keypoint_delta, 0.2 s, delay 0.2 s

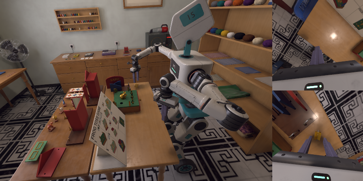R -30 676 1289, 0 100 0, 58 0 81, 51. L 143 565 574, 0 100 0, -79 0 61, 0. Base. Camera 759, -2 53 85, 100 5 0

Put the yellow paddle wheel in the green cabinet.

R499516500501500502501500502 L500500500 B500500500
